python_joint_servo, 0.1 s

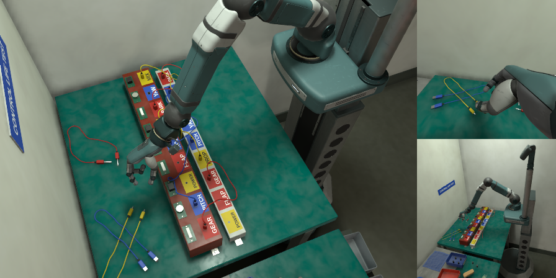R joints -11 49 103 -16 41, 679 159 190, 16 44 -88, 94 -35 0, 16, tips 15 25 124, 16 69 125, 6 43 74. Torso joints 783. Base. Camera 706 729 1226, -21 -51 -83, -92 38 0
arm.servo_j([-0.199, 0.847, 1.795, -0.286, 0.722])
arm.gripper.move(0.016)
arm.move_thumb(0.015, 0.025, 0.124)
arm.move_index(0.016, 0.069, 0.125)
arm.move_middle(0.006, 0.043, 0.074)
torso.move(0.783)
base.move(0.000, 0.000, 0.000)

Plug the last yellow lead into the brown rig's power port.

arm.servo_j([-0.199, 0.841, 1.806, -0.293, 0.722])
arm.move_thumb(0.016, 0.025, 0.124)
arm.move_index(0.015, 0.069, 0.125)
base.move(0.018, 0.000, 0.000)
